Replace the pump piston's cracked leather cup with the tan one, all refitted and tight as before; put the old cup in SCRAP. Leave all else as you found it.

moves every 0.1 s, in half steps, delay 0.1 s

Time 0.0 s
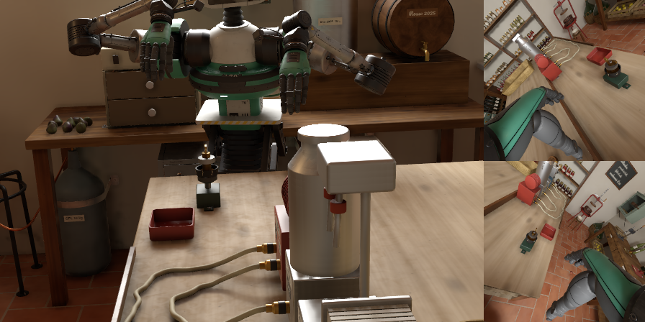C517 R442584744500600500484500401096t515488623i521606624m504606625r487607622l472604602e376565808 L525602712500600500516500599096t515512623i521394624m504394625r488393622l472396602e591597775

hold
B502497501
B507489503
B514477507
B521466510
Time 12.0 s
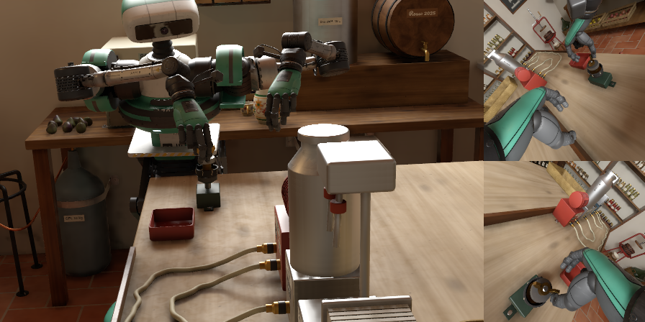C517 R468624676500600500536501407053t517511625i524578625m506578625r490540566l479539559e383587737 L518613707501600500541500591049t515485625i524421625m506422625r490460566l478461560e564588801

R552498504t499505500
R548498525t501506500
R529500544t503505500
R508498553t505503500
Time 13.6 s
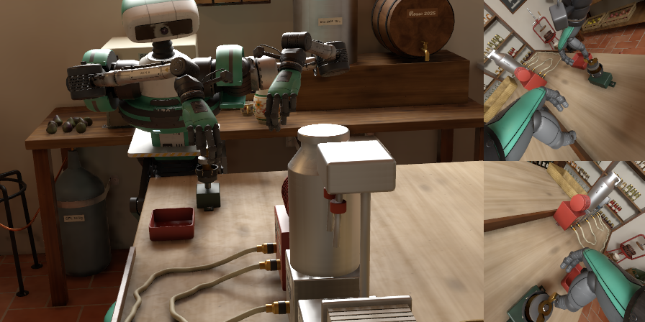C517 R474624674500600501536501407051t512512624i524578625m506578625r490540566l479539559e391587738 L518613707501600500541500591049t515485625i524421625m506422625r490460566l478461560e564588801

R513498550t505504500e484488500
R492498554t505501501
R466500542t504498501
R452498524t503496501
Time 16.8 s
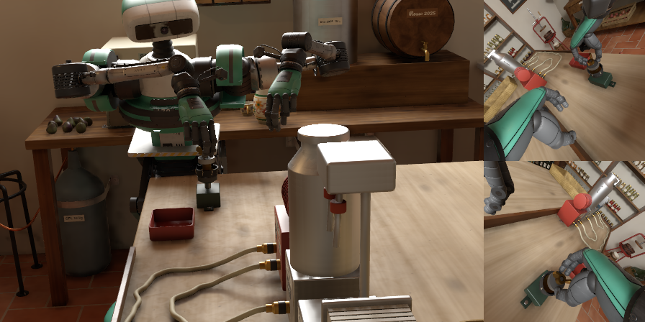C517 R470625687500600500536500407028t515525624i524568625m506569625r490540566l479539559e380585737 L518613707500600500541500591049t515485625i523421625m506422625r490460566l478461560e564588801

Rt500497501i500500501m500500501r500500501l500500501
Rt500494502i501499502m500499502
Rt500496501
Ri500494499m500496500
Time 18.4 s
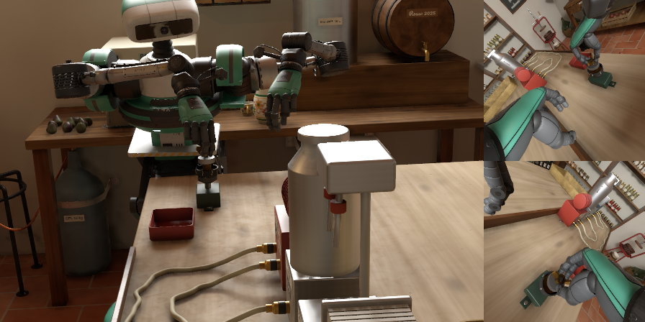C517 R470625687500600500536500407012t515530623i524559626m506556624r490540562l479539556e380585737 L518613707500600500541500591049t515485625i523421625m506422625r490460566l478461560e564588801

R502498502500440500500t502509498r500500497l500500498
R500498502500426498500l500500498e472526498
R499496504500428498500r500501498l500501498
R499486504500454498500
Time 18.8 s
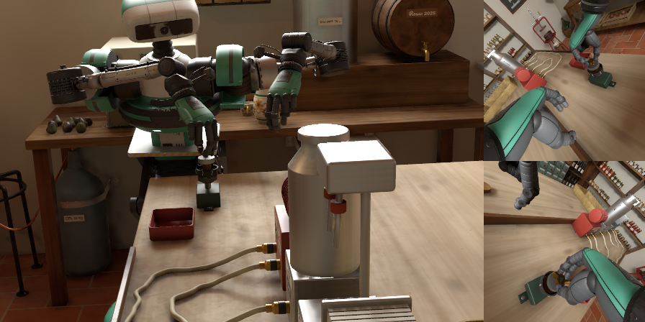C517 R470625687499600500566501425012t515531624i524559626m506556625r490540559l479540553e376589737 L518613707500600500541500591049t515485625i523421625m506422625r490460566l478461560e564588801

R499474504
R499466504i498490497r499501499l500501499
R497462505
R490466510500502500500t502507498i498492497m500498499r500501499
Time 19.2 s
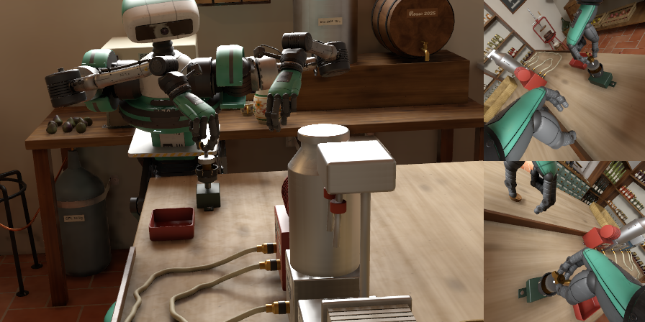C517 R470621687500600500580500440011t515530624i524559626m506555624r490541557l478541552e376590737 L518613707500600500541500591049t515485625i524421625m506422625r490460566l478461560e564589801

R480474518500506500500t502506499i498493498m500499500r500501499 L498500500
R466488531500508500500r500502499 L487500495
R455500545500508500500t501507498e436494512 L470498489
R444522555500506502500t501509497 L447498480
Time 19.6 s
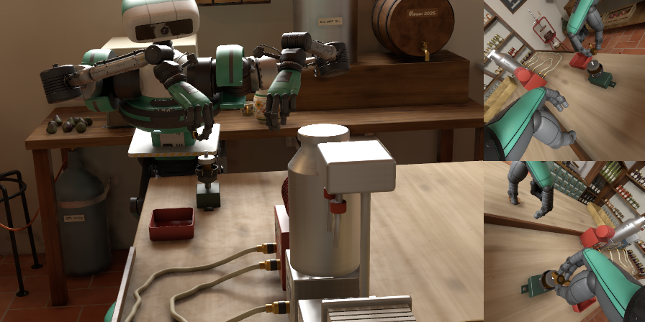C517 R466615691500600500578500437012t516529624i524558626m506555625r490542556l478542551e371588738 L517613707500600500540500591049t515485625i523421625m506422625r490460566l478461560e564589800

R440542558500506502500t501510497i498492497m500499499 L429500471
R445564553500508500500i498491497m500498499 L410502463
R450576550502508500500t502510498 L399500457
R450578550502506500500 L393500455500500500500
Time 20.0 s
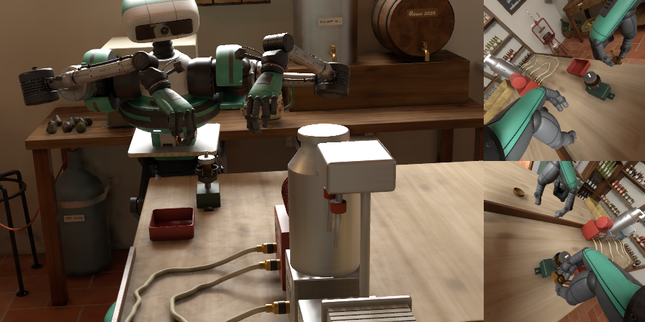C517 R454623703500600499574499433012t515530624i524558626m506555625r490543556l478542551e355591742 L503613701500600500540500591049t515485625i523421625m506422625r490460566l478461560e561604780

R450572548500506500500e447526527 L392498459
R461558538500508502500t501508498i499492497m500499500e458516523 L401500465
R475540527502506502500t501510497m500499499 L417504469
R489520514502504500500t501508498i498492497 L442514477
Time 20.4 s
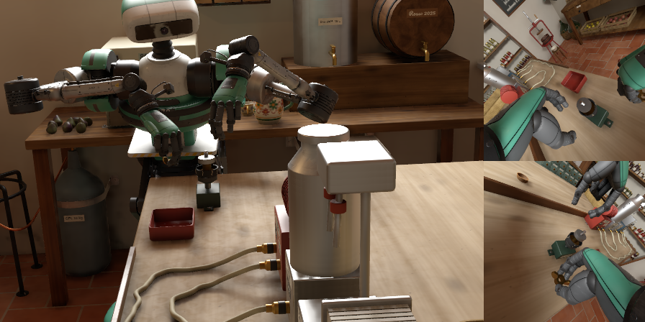C517 R444639713500600500571499429012t516530624i524558626m506555625r490543556l478542551e343597747 L481613692500600500540499592049t515485625i524421625m506422625r490460566l478461560e546613756

Rt502507499i498493498m499500500 L463518483
R502500500 L483512494
Rt502507498 L496504499
Rm501500500
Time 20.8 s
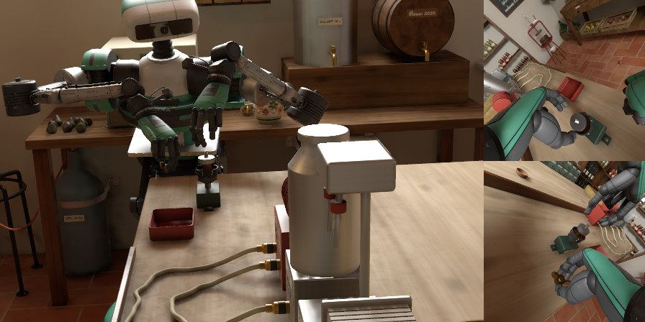C517 R443642714500600500570500428012t515529624i524559626m506555625r490543556l478542551e342598748 L471616688500600500540500592049t515485625i524421625m506422625r490460566l478461560e540614750

hold
hold
L498512500
L498526500
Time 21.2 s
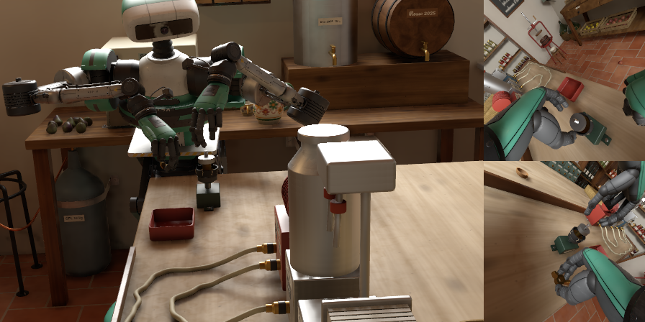C517 R443642715500600500570500428012t516530624i524559626m506556625r490543556l478542551e342598748 L471616688500600500540500592049t515485625i524421625m506422625r490460566l478461560e540614750

L500542502
L500550502t500496500i500503500m500503500
L500540500t500494500i500505500m500505500
L500522500m500505500
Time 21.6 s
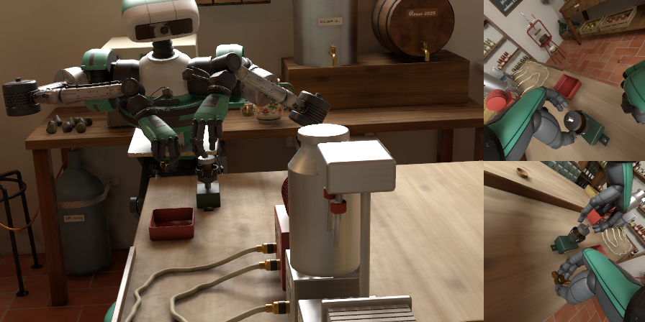C517 R443642715500600500570500428012t516530624i524559626m507556625r490543556l478542551e342598748 L471624688500600500540500591047t515484625i524422625m506422625r490460566l478461560e542617753

L500508502t500495500i500505500m500505500
Lt500501500i500505500m500505500
Lt500499500i501500500m500501500
Lt501493499i500501500m500501499r500500499l500500499
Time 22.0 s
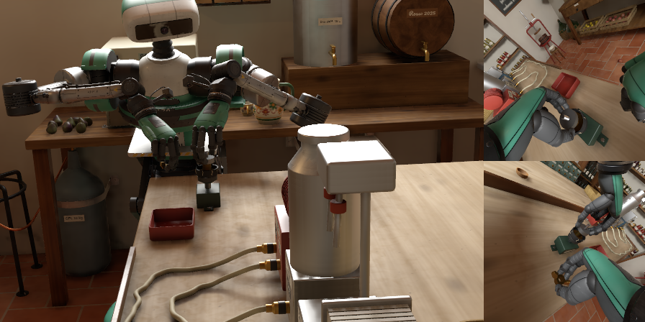C517 R443642715500600500570500428012t516530624i524559626m507556625r490543556l478542551e342598748 L471627688500600500540500591038t515481625i524428625m506428626r490460566l478461560e542619754

Lt501488498i499502500m500502499r500500497l501500497
Lt501487497i499505499m500504498
L500498500t501489498m500505499r500500497l501499497
L500492500t500492499r500500497
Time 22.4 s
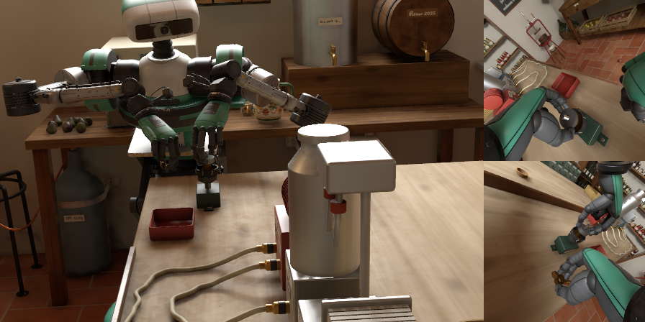C517 R443642715500600500570500428012t516530624i524559626m507556625r490543556l478542551e342598748 L471627688500600500540500591036t515478624i524427626m506428625r490460563l479461557e542619754

L500482500r500500497l500500498
L500470500r500500497l500500498
L500462500l500499498
L500458500t500491498r500499498l500499498
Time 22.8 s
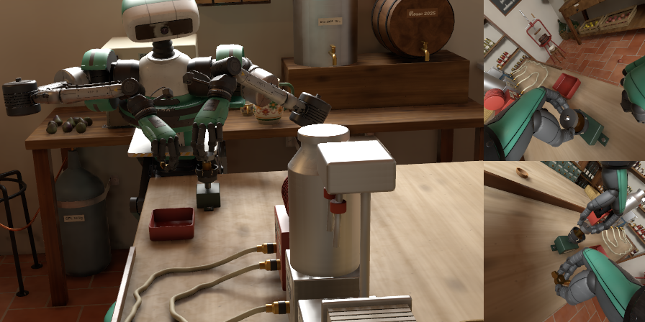C517 R443642714500600500570500428012t516530624i524559626m507556625r490543556l478542551e342598748 L471624688500600500540500591036t515479625i524427625m506428625r490460560l479460554e542618753

L502460500t500489498m500505499r500499498l500499498e496480489
L510468502t501488498i500506499
L522476503m500506498r500499498l500499499
L540488503l500499499
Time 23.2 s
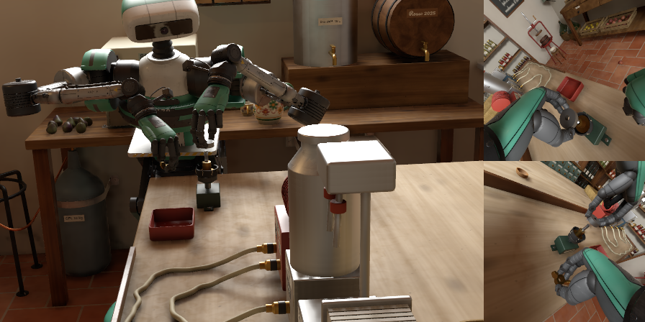C517 R443642714500600500570500428012t516530624i524559626m507556625r490543556l478542551e342598748 L472617688500600500540500591035t515478624i524427625m506428626r490459558l478459552e541614751

L557504503r499499499
L565532504r499498499
L565556504
L563572504
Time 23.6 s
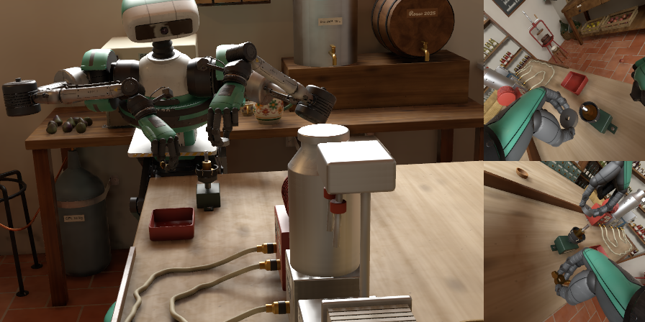C517 R443642714500600500570500428012t516530624i524559626m507556625r490543556l478542551e342598748 L483618688500600500540500591035t515478625i524428625m506429625r490458556l478458551e548614758

L557578503
L542578503
L530574503
L516576502
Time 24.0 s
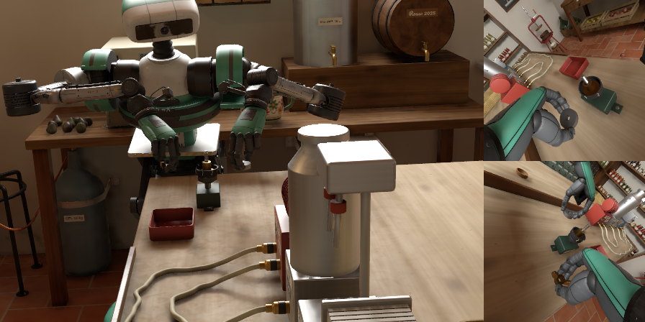C517 R443642715500600500570500428012t516530624i524559626m507556625r490543556l478542551e342598748 L495634689500600500541500591035t515478625i524428625m506429625r490457556l478458551e556615772

L504576501
L500566502
L500550502t500491498i499505499m500504499e504500509
L500530500t500497500i500502500m500501500
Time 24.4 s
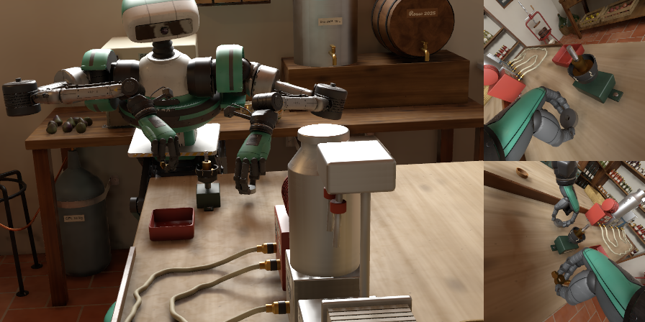C517 R443642714500600500570500428012t516530624i524559626m507556625r490543556l478542551e342598748 L497650689500600500541500591035t515478625i524428625m506429625r490457556l478458551e558616777

L500514500t500501500i500499500m500499500
Lt500501500i500499500m500499500
L500502502t500501500i500498500m500498500
Lt500502500i500497500m500498500
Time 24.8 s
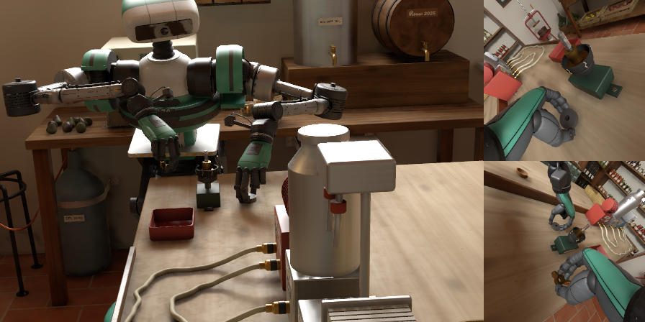C517 R443642714500600500570500428012t516530624i524559626m507556625r490543556l478542551e342598748 L497655689500600500541500591038t515480625i524426625m506427625r490457556l478458551e558616778

Rt501506499i498492497 L500500500t500503500i500497500m500497500
Li500499500
Lt500502500r500501501l500500501
Lr500502504l501502503
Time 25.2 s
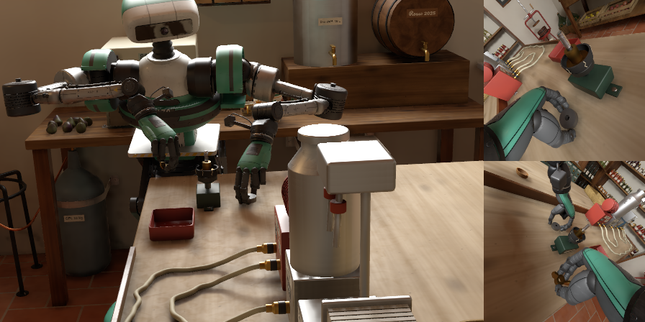C517 R443642714500600500570500428013t515529624i524558626m507556625r490543556l478542551e342598748 L497655689500600500541500591044t515483625i524424625m506424625r490457556l478458551e558616778

L500490502r500501503l501503504
L500482502t500499500i499500500r500501506l500501504
L500470500l500500503
L500460500l500500503
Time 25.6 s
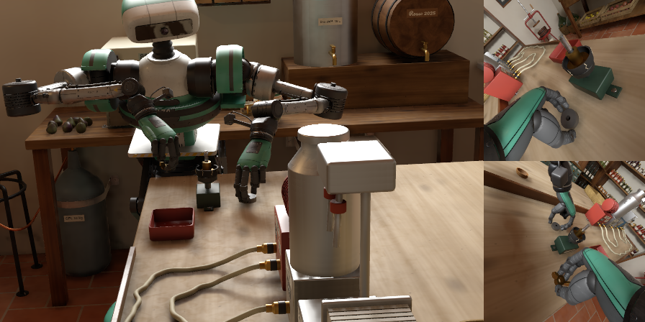C517 R443642715500600500570500428013t515528624i524558626m507556625r490543556l478542551e342598748 L497653689500600500541500591044t515483625i524424625m506424625r490459560l478460555e558616778

L500456500r500500502
L498456500r500500502
L488444499r500500502l501500501
L476432499t500496500i500503500m500503500l501501502
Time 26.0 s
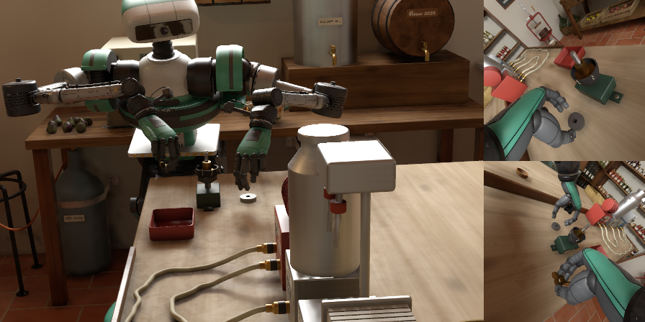C517 R443642715500600500570500428013t515528624i524558626m507556625r490543556l478542551e342598748 L497645689500600500540500591044t515483625i523424625m506424625r490459564l478460558e558615776

L462424497t500494500i500505500m500505500
L447420498t500494500i500505500m500505500
L439418498t500499500i500502500m500502500
L439420496t500495499i500502500m500503499l500500499
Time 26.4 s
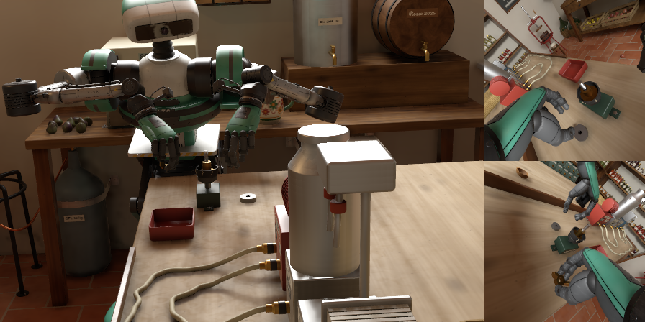C517 R443642715500600500570500428013t515528624i524558626m507556625r490543556l478542551e342598748 L489629689500600500540500591034t515477625i523428625m506428625r490459566l479461560e553616766

L439432496t500498500i500502500m500502500l500499500
L439452498t500496499m500502500
L451492499t500501500
L467530499t500501500l501500500e491508494
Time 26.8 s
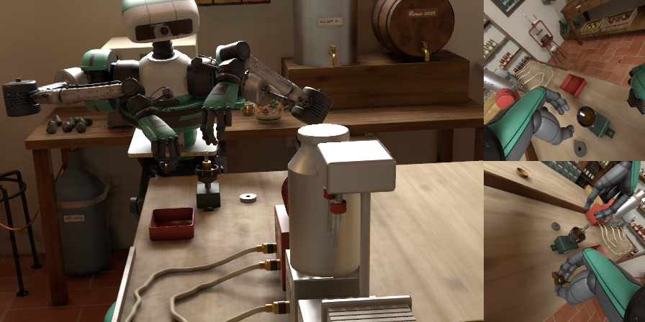C517 R443642714500600500570500428013t515528624i524558626m507556625r490543556l478542551e342598748 L476615688500600500540500592029t515474624i523431625m506431625r490459566l478461560e542614752

L485552501
L496556501
Rt501508498i499494498m500501500 L500552500
L500546502t500497500i500503500m500503500
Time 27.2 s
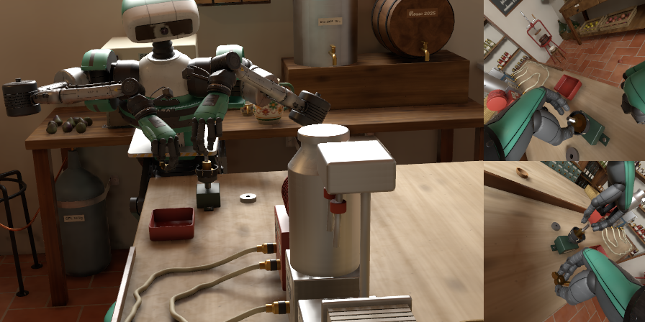C517 R443642715500600500570500428013t515528624i524558626m507556625r490543556l478542551e342598748 L471624688500600500540500592029t515475624i523431625m506431625r490459566l479461560e542617752

L500532502t500495500i500505500m500505500
L502518500i500505500m500505500
Lt500496500i500505500m500505500
Lt500496500i500505500m500505500
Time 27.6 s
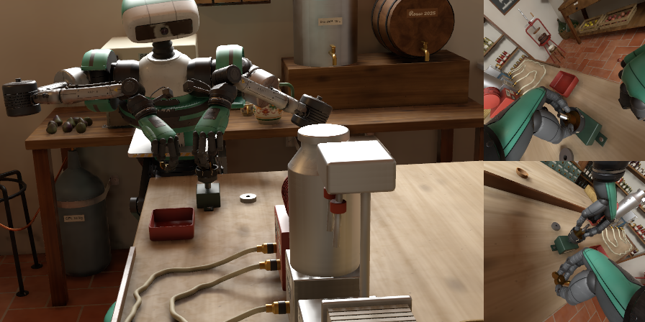C517 R443642715500600500570500428013t515529624i524558626m507557625r490543556l478542551e342598748 L471631688500600500540500591020t515471624i523435625m506436625r490459566l479461560e543620755

Rt501508498i498493497m500499500 Lt500499500i500503500m500505500
Lt500501500i500500499m500505500
Lt500498499i500503499m500500499
Rt502509498m500499500 Lt501492498i500504499m500501499l500500499
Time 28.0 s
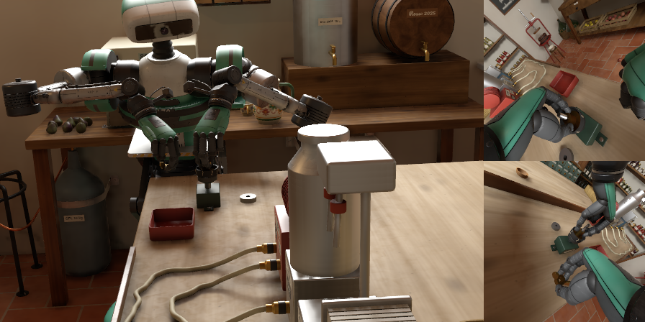C517 R443642714500600500570500428013t515529624i524558626m507556625r490543556l478542551e342598748 L471631688500600500540500591016t515471625i524438626m506441626r490459566l479461560e543620755

Lt501489497i499505499m500502498r500500497l500500497
L500494502i499505499
L500484502t501492498m500503499r500500497l501500497
L498468500i499506498r500500497
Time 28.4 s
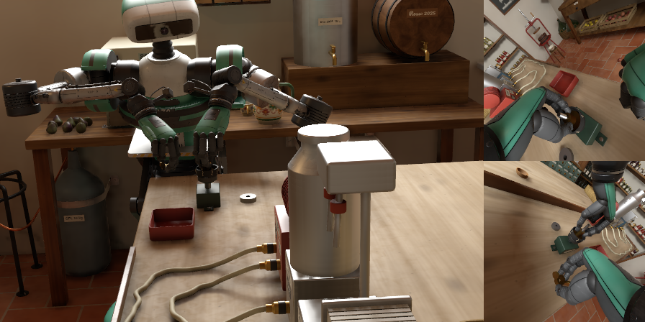C517 R443642714500600500570500428013t515529624i523558626m507556625r490543556l478542551e342598748 L471631688500600500540500591014t515468624i524438626m506441625r490459563l479461557e543620755

L500456500t501492498l501499498
L500450500t501491498r500500497l500500498
L500448500t501490497i499506498m500504498l500500498
L500450502t501488497i499507498r500499497l500500498
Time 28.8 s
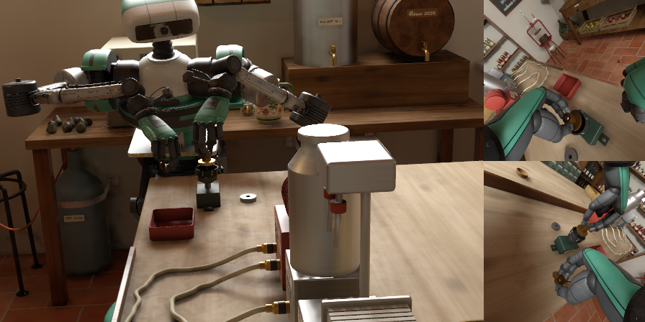C517 R443642714500600500570500428013t515529624i523558626m507556625r490543556l478542551e342598748 L471623688500600500540500592014t515468624i524438625m506441625r490459560l479460554e542617752

L500452502l500499498
L507458497r500499498
L519466490t501489497r500499498l500499499
L539482482
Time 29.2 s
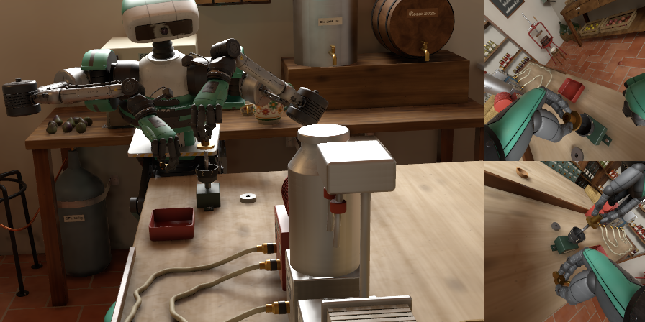C517 R443642714500600500570500428013t515529624i523558626m507556625r490543556l478542551e342598748 L472613688500600500540500591013t515468624i524438625m506441625r490459557l478459552e539613749

L559496474
L571522469
L577548466e536510541
L575568466e537514545
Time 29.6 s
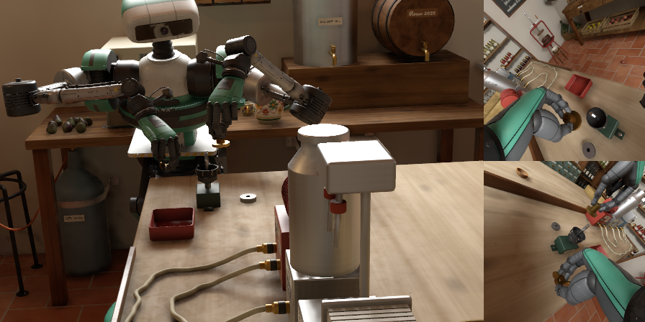C517 R443642714500600500570500428013t515529624i523558626m507556625r490543556l478542551e342598748 L483613682500600500540500591013t515468624i524438625m506441625r490458556l478459551e543613752

Rm499498499 L571578469e531516544
L557580474
L541574483
L523574491
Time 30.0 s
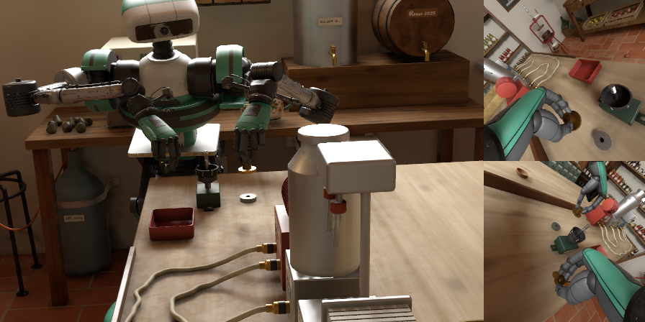C517 R443641714500600500570500428013t515529624i523558626m506556625r490543556l478542551e342598748 L498629676500600500541500591013t515468624i524438625m506441625r490458556l478459551e550616761

L509576496
L500570500
L498556502r499499500
L500538502t501495499i499503499m500502499r500499500
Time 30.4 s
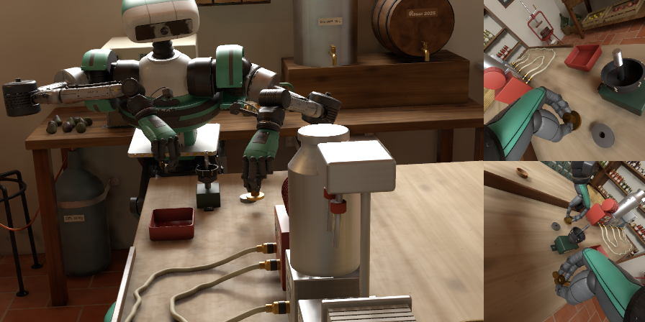C517 R443642714500600500570500428012t515529624i523558626m506556625r490543556l478542551e342598748 L501645674500600500541500591013t515468624i524438625m506441625r490458556l478459551e551620766

L500522502t500501500i500499500m500499500r500501500
L500508502r500501500
Lt500501500i500499500m500498500
Lt500502500i500498500m500498500
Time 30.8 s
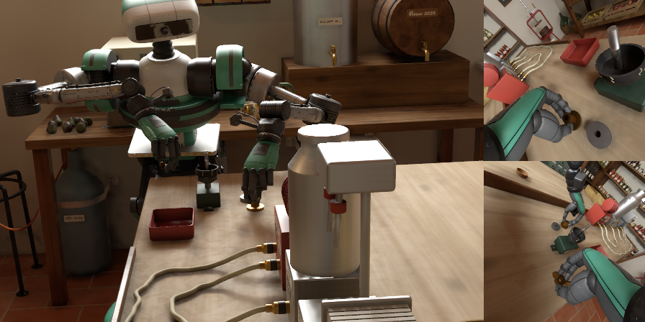C517 R443642715500600500570500428012t515529624i523558626m506556625r490543556l478542551e342598748 L501651674500600500541500591016t515469624i524437626m506440625r490458556l478459551e552622767

L500500500t500503500i500497500m500496500
Lt500509500i500492500m500490500r500501502l500501503
Lt500510500i500490500m500488500r500501506
Lt500507500i499493500r500500505l501503504
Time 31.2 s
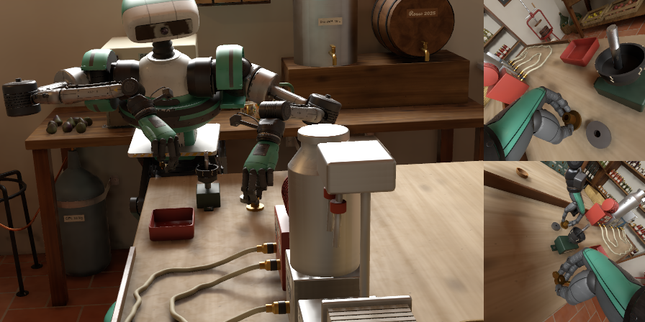C517 R443642714500600500570500428012t515529624i523558626m506556625r490543556l478542551e342598748 L501651674500600500541500591025t515474624i524433626m506435625r490459557l478459552e552622767

Lr500500503l501501505
Lr500500502
Lr500500502l500499503
Lr500500502l500500502
